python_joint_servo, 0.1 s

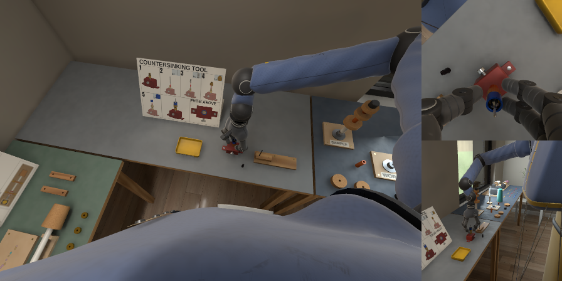R joints 71 38 -106 119 -73 -26 138, 526 -146 85, 0 0 -100, 86 52 0, 25, tips 0 -24 176, 15 23 178, -15 23 178. Torso joints 920. Camera 121 -11 915, 46 -3 -89, -7 -100 0
arm.servo_j([1.248, 0.663, -1.849, 2.078, -1.270, -0.455, 2.410])
arm.gripper.move(0.025)
arm.move_thumb(0.000, -0.024, 0.176)
arm.move_index(0.015, 0.023, 0.178)
arm.move_middle(-0.015, 0.023, 0.178)
torso.move(0.920)

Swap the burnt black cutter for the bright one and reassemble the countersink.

arm.servo_j([1.316, 0.662, -1.896, 2.105, -1.251, -0.418, 2.437])
arm.move_middle(-0.015, 0.023, 0.177)
